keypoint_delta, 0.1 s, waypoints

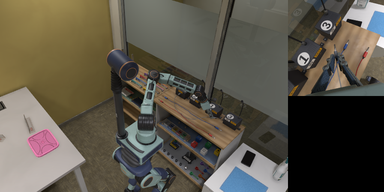R 527 1260 1284, 47 88 -2, -6 1 -100, 12. Base. Camera 1351, -1 63 77, 100 1 0

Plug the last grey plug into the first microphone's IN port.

R489500494494499507502499531 B500500500
